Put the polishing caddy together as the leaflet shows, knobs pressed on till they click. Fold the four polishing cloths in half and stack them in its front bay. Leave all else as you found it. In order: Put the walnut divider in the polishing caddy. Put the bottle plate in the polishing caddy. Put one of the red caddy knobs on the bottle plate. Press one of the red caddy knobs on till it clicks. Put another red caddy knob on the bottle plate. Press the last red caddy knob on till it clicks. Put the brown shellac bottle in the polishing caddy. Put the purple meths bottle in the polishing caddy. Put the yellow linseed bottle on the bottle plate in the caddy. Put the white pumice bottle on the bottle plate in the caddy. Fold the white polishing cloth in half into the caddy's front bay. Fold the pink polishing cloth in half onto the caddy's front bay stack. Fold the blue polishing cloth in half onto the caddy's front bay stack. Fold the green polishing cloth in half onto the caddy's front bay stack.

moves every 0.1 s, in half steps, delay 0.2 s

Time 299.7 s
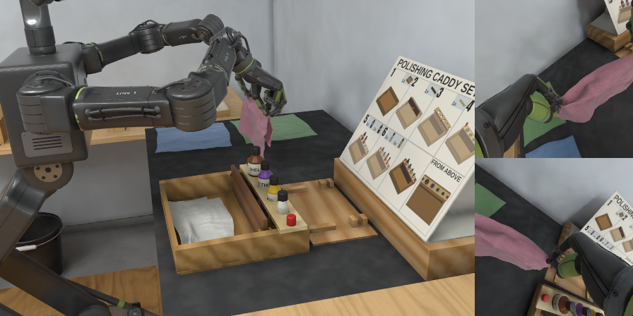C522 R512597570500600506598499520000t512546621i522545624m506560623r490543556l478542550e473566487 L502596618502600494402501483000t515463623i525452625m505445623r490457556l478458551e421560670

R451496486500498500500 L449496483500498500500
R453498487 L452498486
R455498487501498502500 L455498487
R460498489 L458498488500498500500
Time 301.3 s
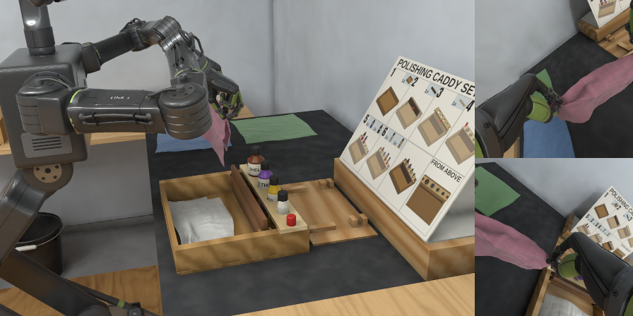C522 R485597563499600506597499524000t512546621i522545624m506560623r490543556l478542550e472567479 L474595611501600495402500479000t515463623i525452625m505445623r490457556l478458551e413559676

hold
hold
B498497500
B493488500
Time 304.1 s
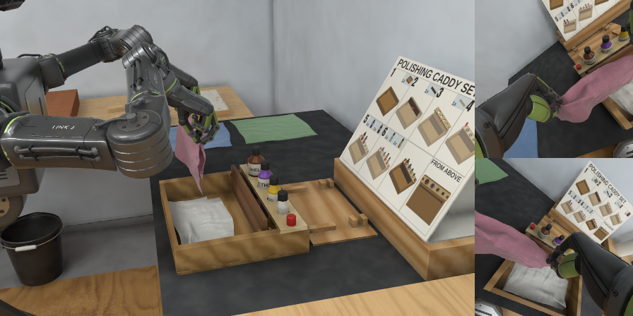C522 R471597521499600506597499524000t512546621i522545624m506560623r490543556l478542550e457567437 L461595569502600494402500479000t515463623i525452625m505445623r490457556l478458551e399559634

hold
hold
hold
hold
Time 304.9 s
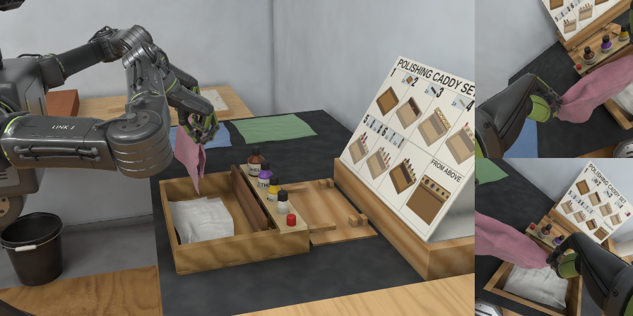C522 R471597521499600506597499524000t512546621i522545624m506560623r490543556l478542550e457567437 L461595569502600494402500479000t515463623i525452625m505445623r490457556l478458551e399559634

hold
hold
hold
hold
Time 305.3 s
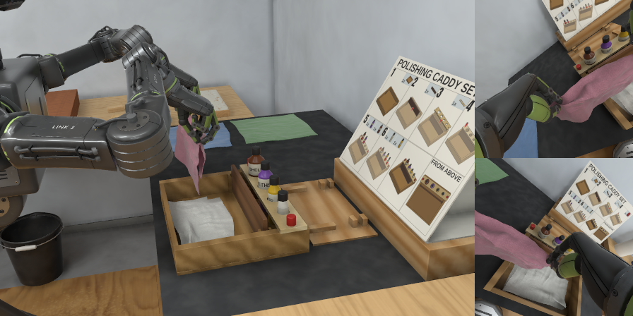C522 R471597521499600506597499524000t512546621i522545624m506560623r490543556l478542550e457567437 L461595569502600494402500479000t515463623i525452625m505445623r490457556l478458551e399559634

hold
hold
hold
hold
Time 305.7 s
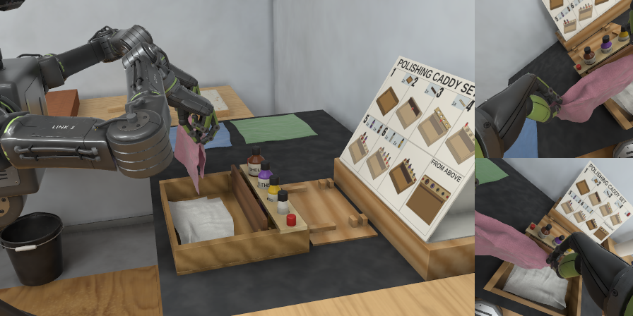C522 R471597521499600506597499524000t512546621i522545624m506560623r490543556l478542550e457567437 L461595569502600494402500479000t515463623i525452625m505445623r490457556l478458551e399559634

R499498494 L499498494
R502498490 L501498491
R503498488 L503498488
R504498483 L506498482
R507498480 L508498479
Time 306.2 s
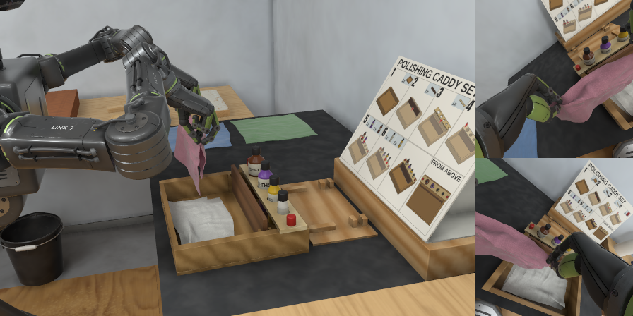C522 R472597519499600506597499524000t512546621i522545624m506560623r490543556l478542550e457567436 L461595567502600494402500479000t515463623i525452625m505445623r490457556l478458551e401559633

R509500476 L509498476
R512500471 L510498472
R514498466 L512498467
R515498463 L515498463
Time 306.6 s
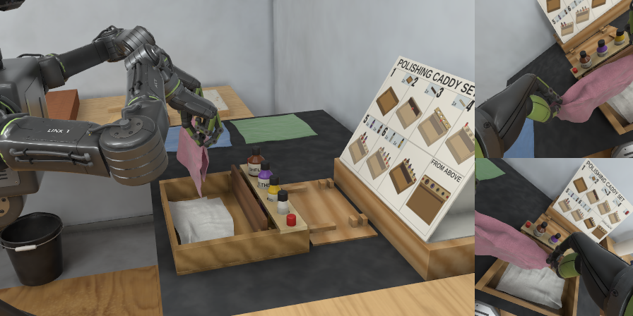C522 R475597515499600506597500524000t512546621i522545624m506560623r490543556l478542550e455568431 L463595562502600494402500479000t515463623i525452625m505445623r490457556l478458551e406559630

R517500462500498500500 L516498461
R518500460 L516500461
R518498460 L515500459500498500500
R515498459 L516500461
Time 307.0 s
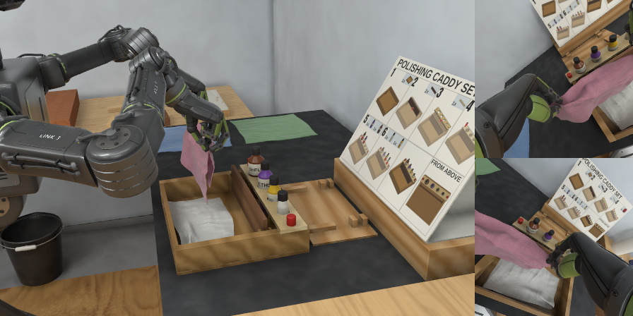C522 R479597507499600506597500525000t512546621i522545624m506560623r490543556l478542550e452569423 L467596554502600494402500479000t515463623i525452625m505445623r490457556l478458551e413558623

R515500459 L516498461
R518500460 L516498461
R518498460 L516498461
R518498460e477496466 L516500461
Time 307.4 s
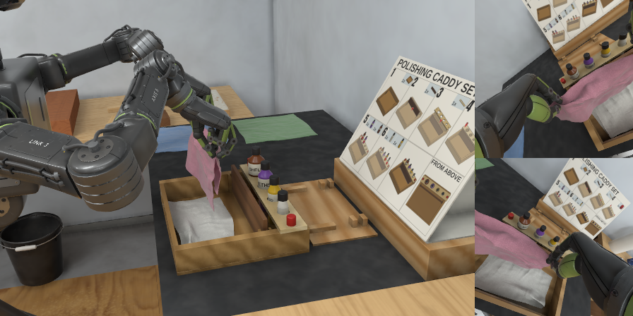C522 R483598498499600506597500525000t512546621i522545624m506560623r490543556l478542550e447570415 L471596546501600494402500478000t515463623i525452625m505445623r490457556l478458551e420557616

R516500461 L516500461
R517500462 L516500461
R519502464500498500500 L518500462
R521508467 L522508469
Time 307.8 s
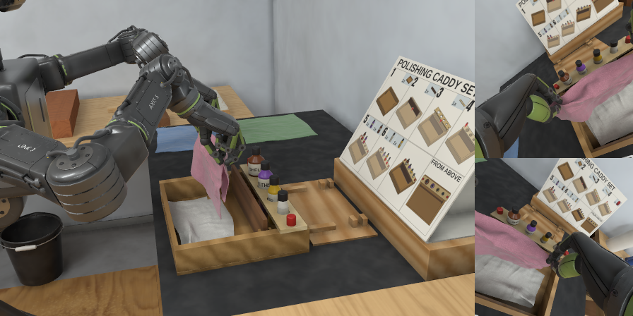C522 R487598489499600506597500525000t512546621i522545624m506560623r490543556l478542550e442570409 L475596537501600494402500478000t515463623i525452625m505445623r490457556l478458551e425556608

R524514475 L522516475
R524520485 L522522486
R522524495 L520524496
R518524501 L519524503
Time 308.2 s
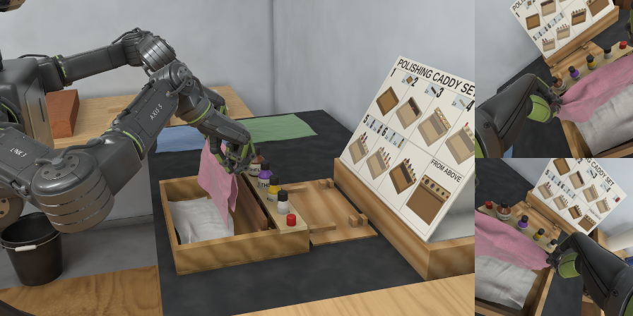C522 R492601483498600506597500526000t512546621i522545624m506560623r490543556l478542550e439572406 L480600531501600494402500479000t515463623i525452625m505445623r490457556l478458551e429558601

R515522504 L515522504
R513522505 L513520505
R511518504 L511518504
R511516504 L511516504
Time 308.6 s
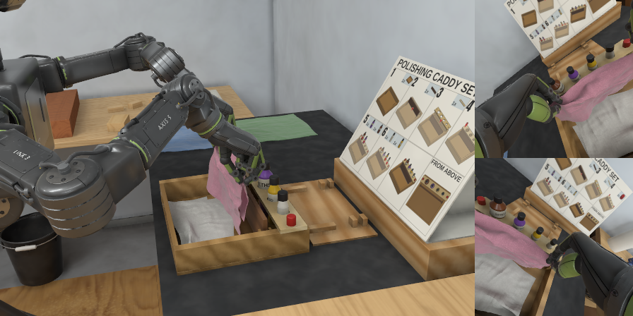C522 R496607484498600506597500526000t512546621i522545624m506560623r490543556l478542550e440574407 L484605531501600494402500479000t515463623i525452625m505445623r490457556l478458551e430561601

R509514505 L509514505
R506510504 L506510504
R505508502 L506508504502498499500
R503506503 L503506503
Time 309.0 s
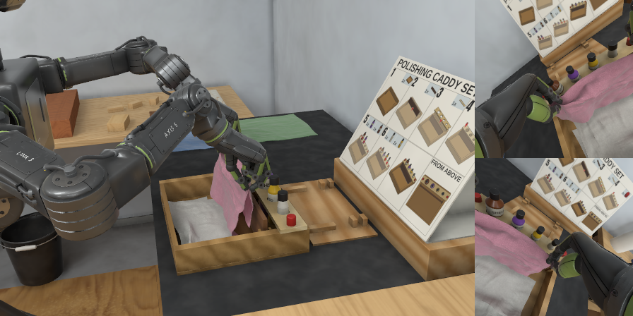C522 R499610484498600506597500526000t512546621i522545624m506560623r490543556l478542550e441576408 L487608532501600494402500479000t515463623i525452625m505445623r490457556l478458551e430563601

R502504504 L501504502500500500500
R499500503
hold
hold
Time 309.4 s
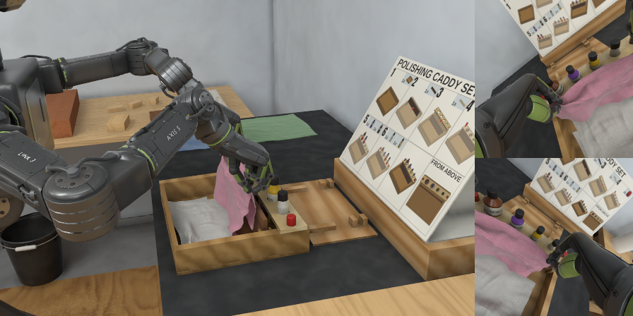C522 R500612485499600506597500526000t512546621i522545624m506560623r490543556l478542550e441576408 L488610532501600495402500478000t515463623i525452625m505445623r490457556l478458551e430563600

hold
hold
L497498503
R497498503
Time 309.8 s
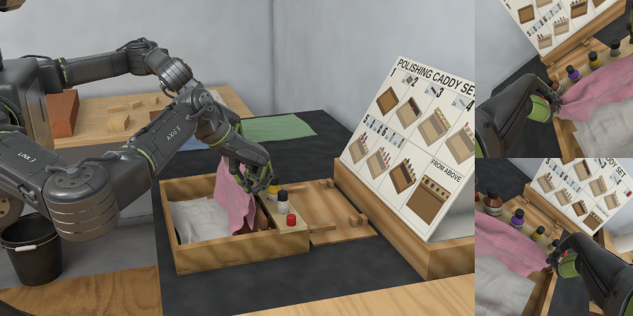C522 R500612485499600506597500526000t512546621i522545624m506560623r490543556l478542550e441576408 L488610532501600494402500478000t515463623i525452625m505445623r490457556l478458551e430563600

hold
hold
hold
hold
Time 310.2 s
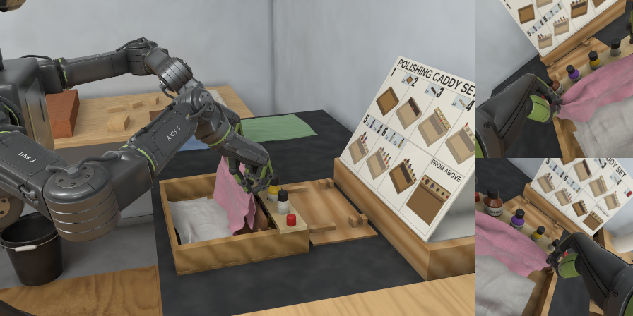C522 R500612485499600506597500526000t512546621i522545624m506560623r490543556l478542550e441576408 L488610532501600494402500478000t515463623i525452625m505445623r490457556l478458551e430563600

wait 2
R498494501 L501496502
R499490503 L502494504
R501486502 L503490503
R502482504 L505488502
R503480503 L505490502
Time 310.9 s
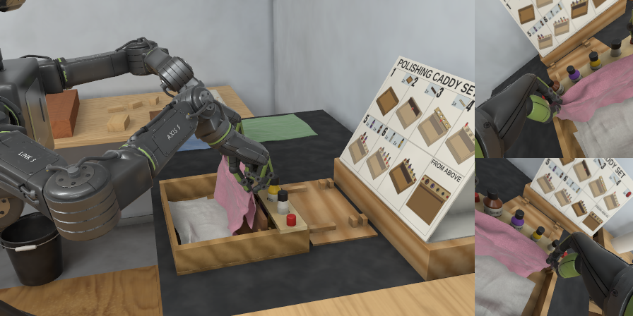C522 R500610485498600506597500526000t512546621i522545624m506560623r490543556l478542550e441576408 L488609533501600495402500478000t515463623i525452625m505445623r490457556l478458551e430563600

R503480503 L506496504
R505484502 L504504505
R505490502 L501510502
R503500503 L494512501
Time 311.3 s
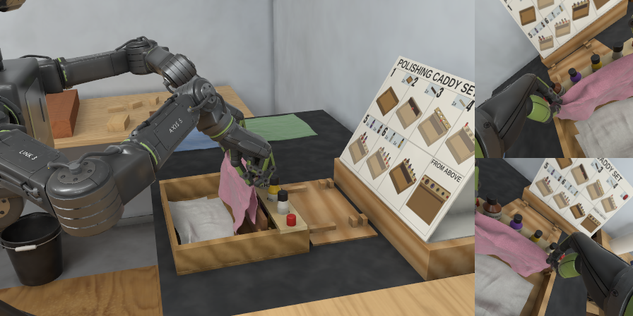C522 R501607485499600506597500526000t512546621i522545624m506560623r490543556l478542550e442575409 L490608533501600494402500478000t515463623i525452625m505445623r490457556l478458551e430563600

R501508502 L488512498
R494512501 L485510500
R487510499 L485508500
R484508498 L484504498
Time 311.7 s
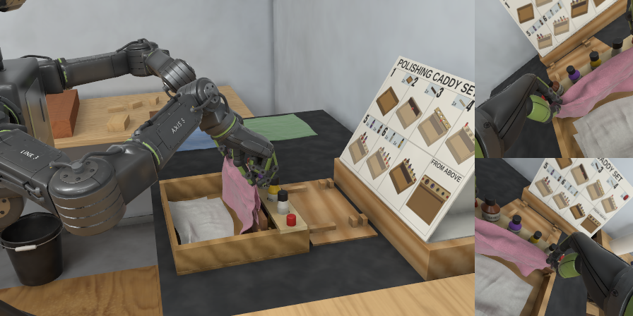C522 R502609485498600506597500526000t512546621i522545624m506560623r490543556l478542550e442576409 L489611533501600494402500478000t515463623i525452625m505445623r490457556l478458551e430564600

R484506498 L483502496
R481504497 L484502498
R480502498e492496491 L482502499
R481500497e492494491 L482500499
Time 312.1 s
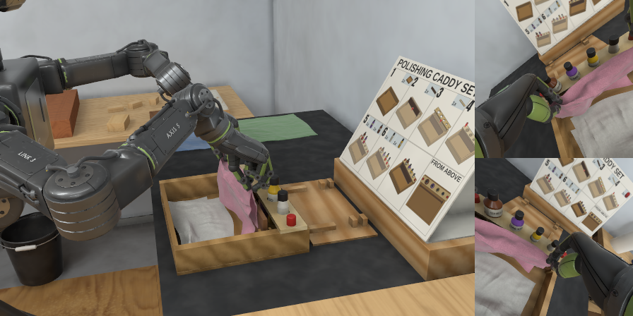C522 R499610484499600506597500526000t512546621i522545624m506560623r490543556l478542550e441576408 L486613532501600494402500478000t515463623i525452625m505445623r490457556l478458551e430565601

R481498497 L482500499
R480500498 L481502497
R480500498 L481500497
R481500497 L481500497
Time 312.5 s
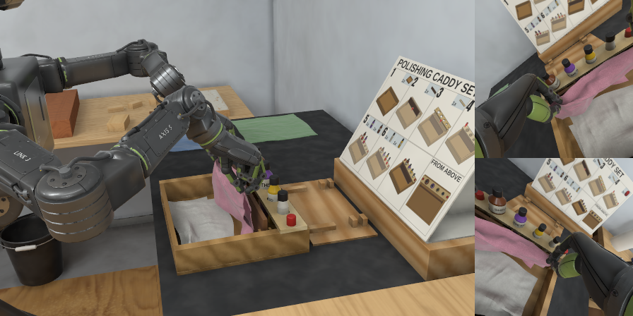C522 R495611484499600506597500526000t512546621i522545624m506560623r490543556l478542550e439576405 L482613531501600495402500478000t515463623i525452625m505445623r490457556l478458551e430565601

R481500497 L482500499
R481498497 L484500498
R480498498 L483500496
R482500499 L483500496
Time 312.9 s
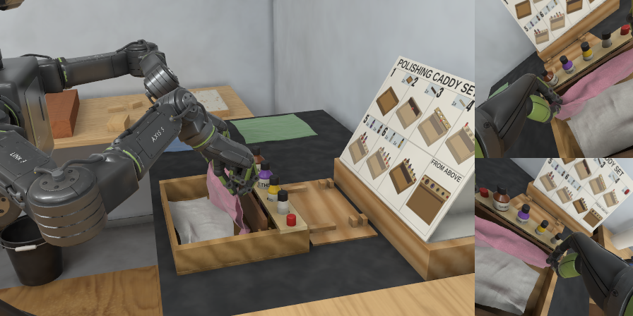C522 R491612483499600506597500526000t512546621i522545624m506560623r490543556l478542550e437576404 L479614530501600494402500478000t515463623i525452625m505445623r490457556l478458551e430565602

R484500498 L484500498
R486500497 L487498499
R487498499 L487498499
R489498500 L489498500
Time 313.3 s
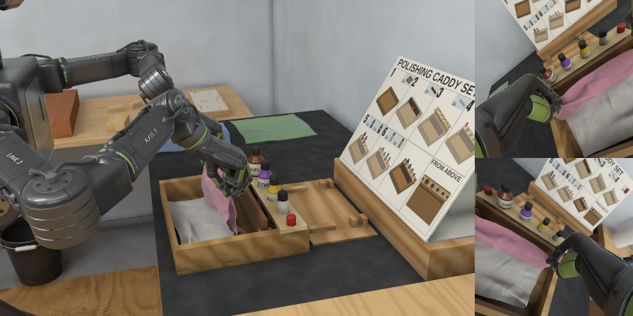C522 R488612482499600506597500526000t512546621i522545624m506560623r490543556l478542550e435576402 L476614530501600495402500478000t515463623i525452625m505445623r490457556l478458551e430565602

R491498499 L492498501
hold
hold
L498498501
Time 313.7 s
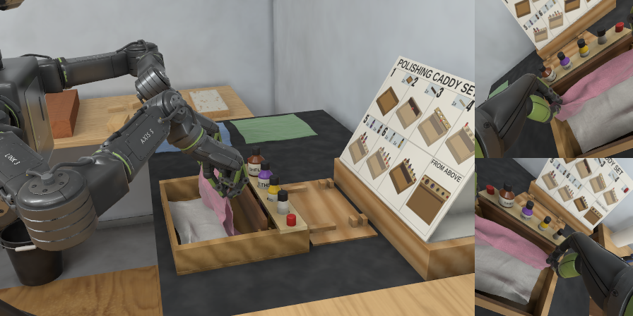C522 R487612482499600506597500526000t512546621i522545624m506560623r490543556l478542550e435576401 L475614529501600495402500478000t515463623i525452625m505445623r490457556l478458551e430565602

hold
R496498502
hold
hold
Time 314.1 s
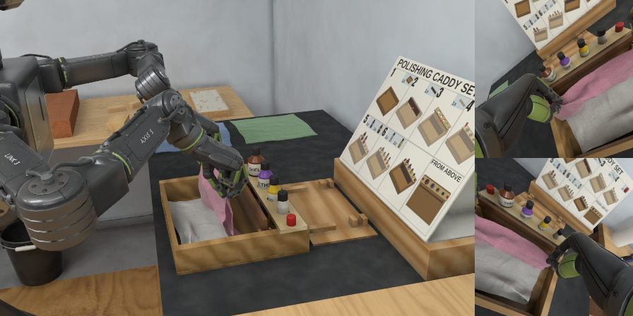C522 R487612482498600506597500526000t512546621i522545624m506560623r490543556l478542550e435576401 L475614529501600495402500478000t515463623i525452625m505445623r490457556l478458551e430565602

hold
hold
hold
R501494502 L500496500
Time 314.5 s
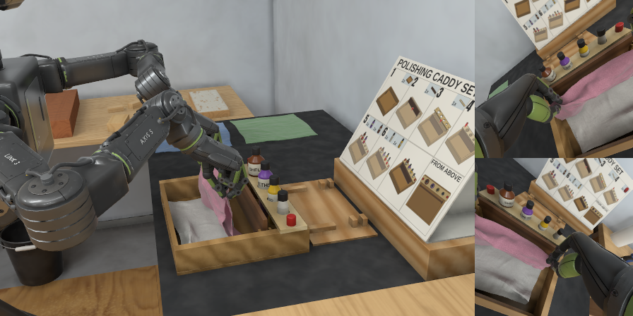C522 R486612481498600506597500526000t512546621i522545624m506560623r490543556l478542550e435576401 L475614529501600495402500478000t515463623i525452625m505445623r490457556l478458551e430565602

R503490501 L503494501
R503488503 L505492502
R505486502 L507490501
R507482501 L509488501
R507480501 L511488500
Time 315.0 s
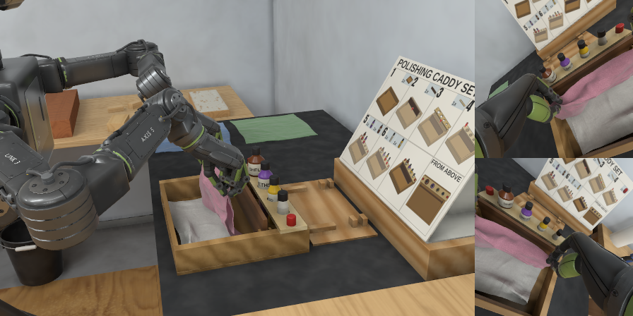C522 R488611482498600506597500526000t512546621i522545624m506560623r490543556l478542550e435575402 L476613529501600495402500478000t515463623i525452625m505445623r490457556l478458551e430564601

R508480503 L513490501
R508480503 L513490501
R510480502 L514492503
R512482503 L514494503
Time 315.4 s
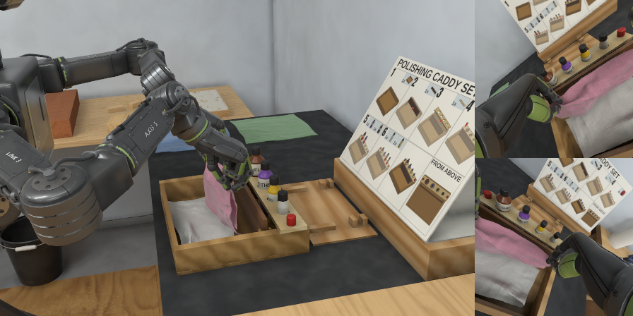C522 R490607482498600506597500526000t512546621i522545624m506560623r490543556l478542550e437574403 L479611529501600495402500478000t515463623i525452625m505445623r490457556l478458551e430563600

R514488503 L515496504
R515492504 L515498504
R518494506 L515500504
R518496506 L515500504
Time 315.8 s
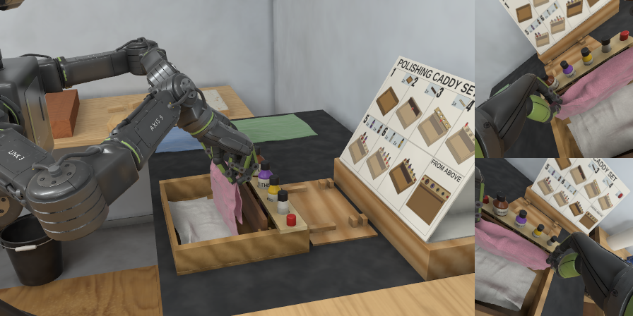C522 R493604482498600506597500526000t512546621i522545624m506560623r490543556l478542550e438573405 L483611529501600495402500478000t515463623i525452625m505445623r490457556l478458551e431563599

R517498504 L515500504
R518498506 L515500504
R518498506 L515500504
R518498506 L513500505
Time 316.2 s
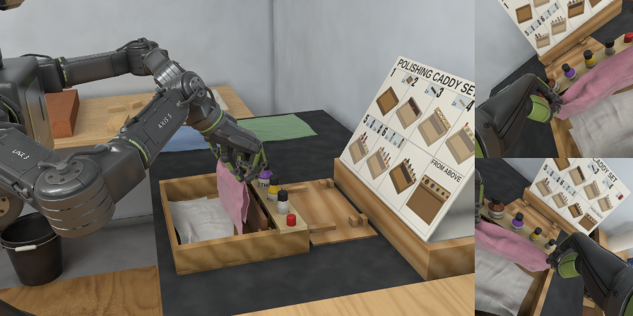C522 R497604483498600506597500526000t512546621i522545624m506560623r490543556l478542550e440574407 L486611530501600494402500478000t515463623i525452625m505445623r490457556l478458551e431564599

R515502504 L508506503
R512506503 L503510503
R505510502e504496505 L498514501
R498514501 L494514501
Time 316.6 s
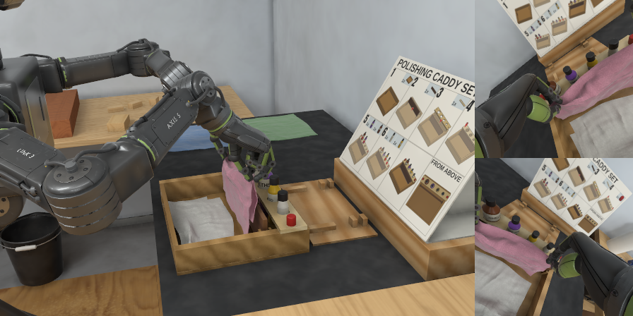C522 R501605484498600506597500526000t512546621i522545624m506560623r490543556l478542550e442574409 L489612530501600494402500478000t515463623i525452625m505445623r490457556l478458551e431564598

R493514499 L487512499
R487512499 L484506498
R482510499 L482506499
R480506498 L482504499
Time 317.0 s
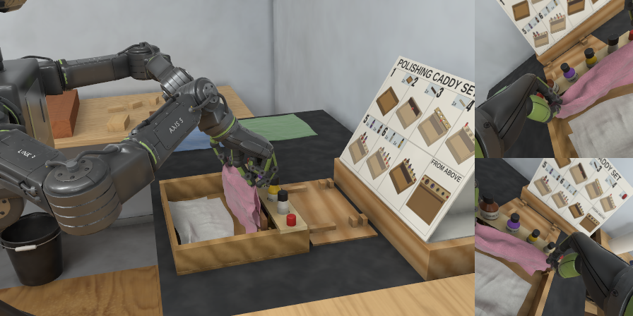C522 R501608483499600506597500526000t512546621i522545624m506560623r490543556l478542550e441575408 L488615530501600494402500478000t515463623i525452625m505445623r490457556l478458551e431566599

R479504496 L481502497
R479502496 L481502497
R479502496 L481502497
R479502496 L481502497
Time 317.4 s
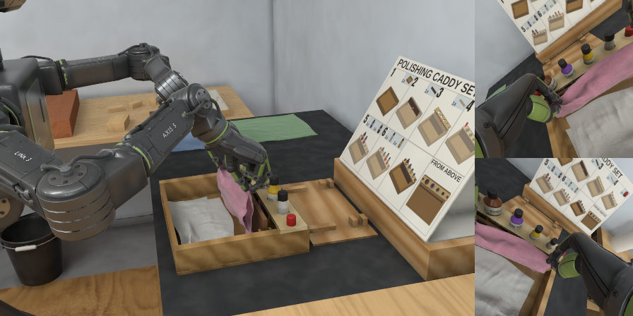C522 R497610482499600506597500526000t512546621i522545624m506560623r490543556l478542550e439575405 L485617529501600494402500478000t515463623i525452625m505445623r490457556l478458551e431567599

R479502496 L480502498
R480502498 L481502497
R480502498 L484502498
R482502499 L484502498
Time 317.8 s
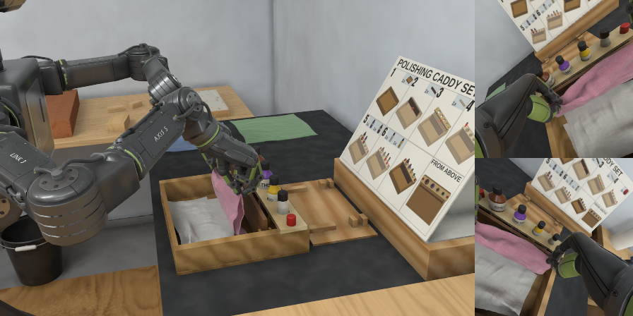C522 R493611481499600506597500526000t512546621i522545624m506560623r490543556l478542550e437575403 L481617528501600494402500478000t515463623i525452625m505445623r490457556l478458551e431567599

R485502500 L487500499
R488500498 L488500498
R488500498 L491500499
R491498499 L491500499
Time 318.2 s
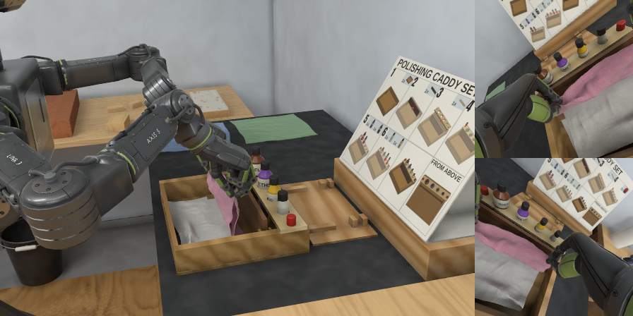C522 R490612481499600506597500526000t512546621i522545624m506560623r490543556l478542550e435576402 L478618528501600494402500478000t515463623i525452625m505445623r490457556l478458551e431567599

R494498501
hold
hold
hold
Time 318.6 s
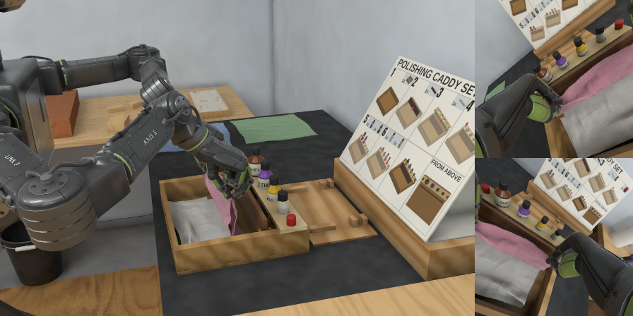C522 R489612480498600506597500526000t512546621i522545624m506560623r490543556l478542550e435576401 L477619527501600495402500478000t515463623i525452625m505445623r490457556l478458551e431568599

hold
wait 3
R502500504 L500496504
R504502505 L502496506
R506504504 L507496506
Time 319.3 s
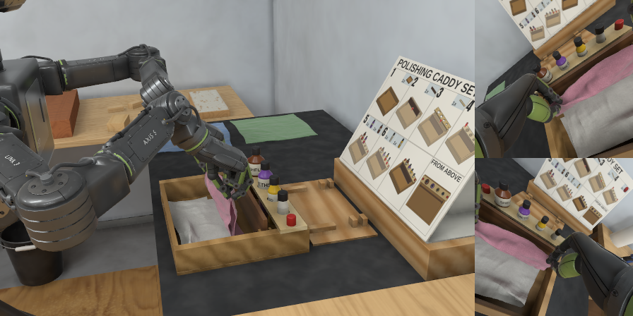C522 R489612480498600506597500526000t512546621i522545624m506560623r490543556l478542550e435576401 L477618528501600495402500478000t515463623i525452625m505445623r490457556l478458551e431567599

R509504505 L508496508
R509508507 L508496509
R512510508 L508496509
R512510508 L508500509
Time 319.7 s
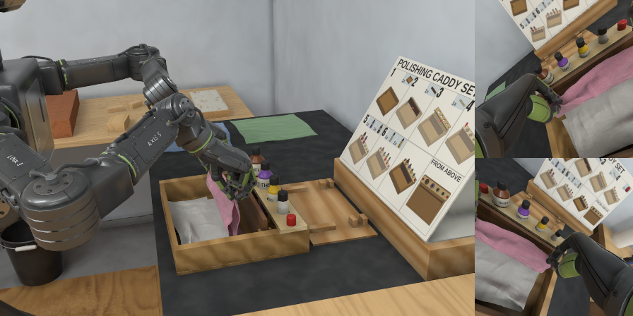C522 R491614481498600506597500526000t512546621i522545624m506560623r490543556l478542550e436577403 L479618529501600495402500478000t515463623i525452625m505445623r490457556l478458551e430567600

R509510507 L506504508
R505514507 L499508507
R501516506 L493510505
R497518503 L488512503
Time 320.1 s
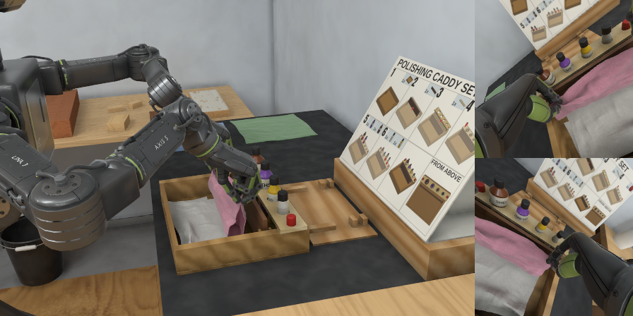C522 R494617483498600506597500526000t512546621i522545624m506560623r490543556l478542550e437578404 L481619530501600494402500478000t515463623i525452625m505445623r490457556l478458551e430568601

R494516502 L487512499
R490516502 L487510499
R487514501 L484510498
R487512499 L485510500
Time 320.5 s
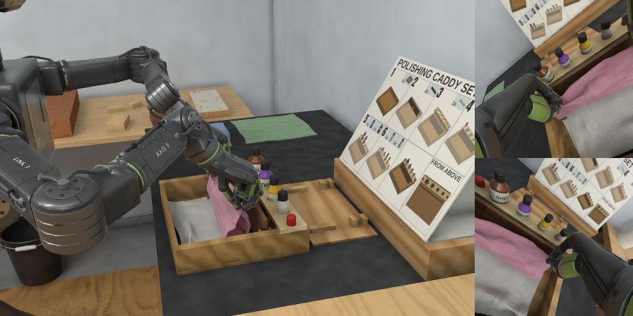C522 R493621483498600506597500526000t512546621i522545624m506560623r490543556l478542550e437580404 L479622530501600494402500478000t515463623i525452625m505445623r490457556l478458551e430569601

R484512498 L487510499
R483512496 L487508499
R483512496 L486508497
R484510498 L486510497
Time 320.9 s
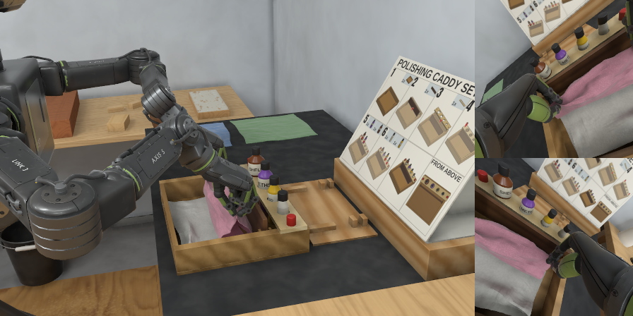C522 R491624482498600506597500526000t512546621i522545624m506560623r490543556l478542550e435581403 L476624530501600494402500478000t515463623i525452625m505445623r490457556l478458551e430571601

R482512499 L486510497
R484512498 L486508497
R484510498 L487508499
R484510498 L485510500
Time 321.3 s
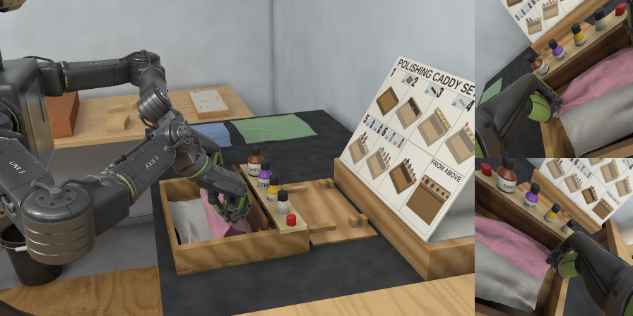C522 R487627482498600506597500526000t512546621i522545624m506560623r490543556l478542550e434582401 L474627529501600494402500478000t515463623i525452625m505445623r490457556l478458551e430572601

R483510496 L485510500
R481512497498500501500 L486510497
R482512499 L486508497
R484510498 L487508499
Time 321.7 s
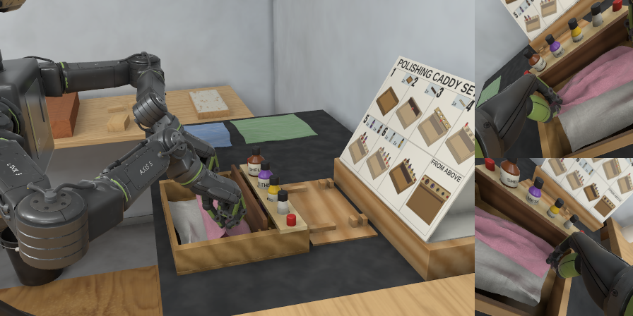C522 R484630481498600506597500526000t512546621i522545624m506560623r490543556l478542550e432582400 L471629528501600494402500478000t515463623i525452625m505445623r490457556l478458551e430573601

R483510496 L487510499
R483512496e494494496 L487510499
R484512498e493496494 L486508497
R487508499 L488508498
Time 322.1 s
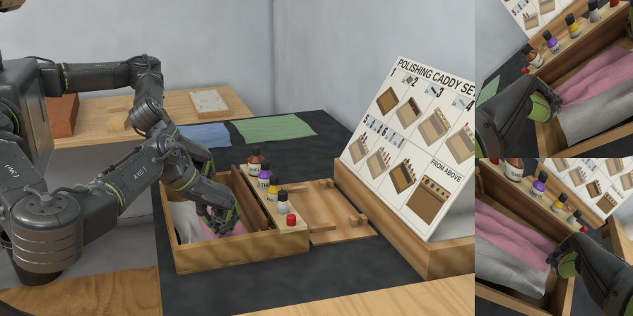C522 R481633480498600506597501526000t512546621i522545624m506560623r490543556l478542550e430582399 L469632528501600494402500478000t515463623i525452625m505445623r490457556l478458551e430575601

R487508499 L488508498
R488506498 L488506498
R488506498 L491504499
R491504499 L494502501
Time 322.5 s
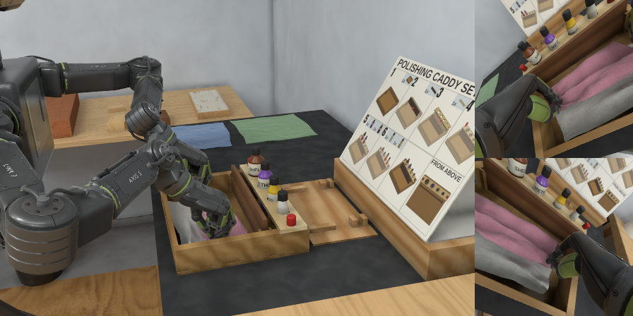C522 R478635479498600506597501526000t512546621i522545624m506560623r490543556l478542550e429583398 L466634527501600494402500478000t515463623i525452625m505445623r490457556l478458551e430576601

R494502501499500498500 L494502501
hold
R496498502
hold
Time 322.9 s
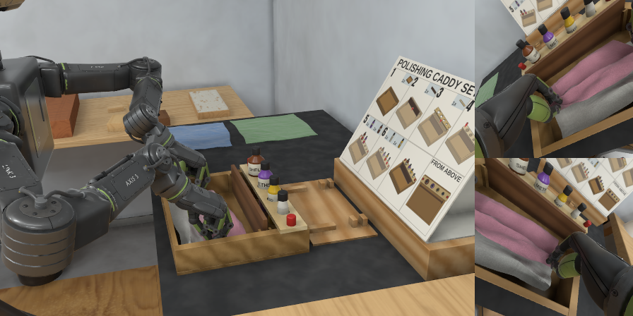C522 R477636479499600506597500526000t512546621i522545624m506560623r490543556l478542550e428583397 L466635527501600494402500478000t515463623i525452625m505445623r490457556l478458551e430576600

hold
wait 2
R496498500 L496498502
R492498501 L494498501
R489498500 L491498499
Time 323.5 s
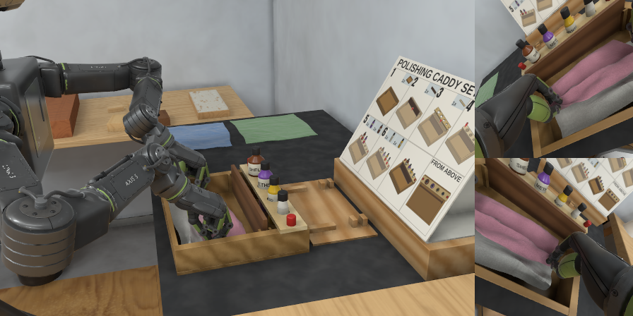C522 R477636479499600506597500526000t512546621i522545624m506560623r490543556l478542550e428583397 L466635527501600494402500478000t515463623i525452625m505445623r490457556l478458551e430576600

R487498499 L488500498
R486498497 L488500498
R486498497 L488500498
R488498498 L489500500
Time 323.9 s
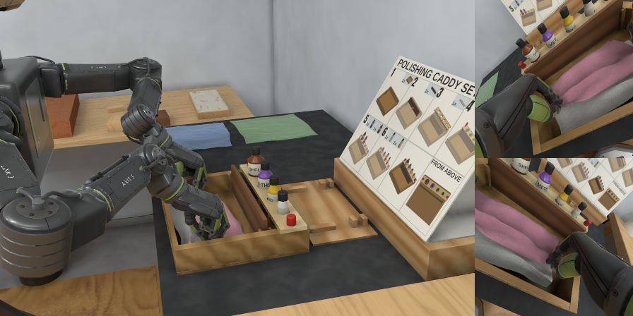C522 R475636479498600506597500526000t512546621i522545624m506560623r490543556l478542550e427583396 L464635527501600494402500478000t515463623i525452625m505445623r490457556l478458551e430577600

R489498500 L491500499
R489498500 L494500501
R491498499 L494498501
hold
